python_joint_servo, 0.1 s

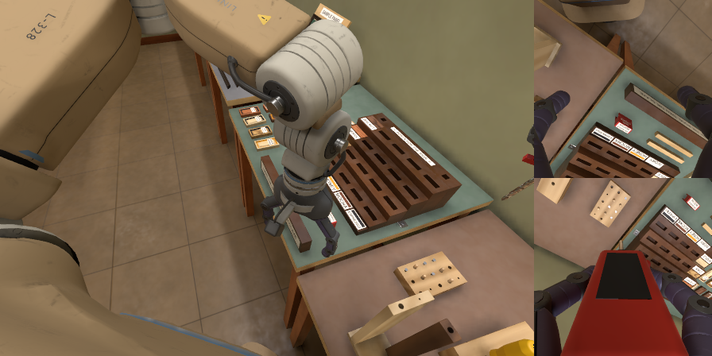R joints 142 7 -122 80 -70 41 76, 463 -149 507, 24 1 -97, 10 99 3, 34, tips 0 -27 145, 0 24 146. L joints 114 12 -108 117 -67 14 103, 316 119 296, 0 -1 -100, 2 100 -1, 101, tips 0 59 146, 0 -59 146. Torso joints 626. Base. Camera 86 43 714, 57 35 -74, 52 -86 0
right.servo_j([2.470, 0.120, -2.130, 1.399, -1.216, 0.715, 1.330])
right.gripper.move(0.034)
right.move_thumb(0.000, -0.027, 0.145)
right.move_index(0.000, 0.024, 0.146)
left.servo_j([1.982, 0.209, -1.892, 2.035, -1.176, 0.248, 1.790])
left.gripper.move(0.101)
left.move_thumb(0.000, 0.059, 0.146)
left.move_index(0.000, -0.059, 0.146)
torso.move(0.626)
base.move(0.000, 0.000, 0.000)

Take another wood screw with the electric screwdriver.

right.servo_j([2.471, 0.124, -2.130, 1.401, -1.216, 0.716, 1.328])
right.gripper.move(0.019)
right.move_thumb(0.000, 0.012, 0.126)
right.move_index(0.000, -0.028, 0.109)
left.servo_j([1.982, 0.204, -1.893, 2.030, -1.177, 0.250, 1.790])
left.gripper.move(0.102)
left.move_index(0.000, -0.059, 0.147)
base.move(0.004, 0.015, 0.057)
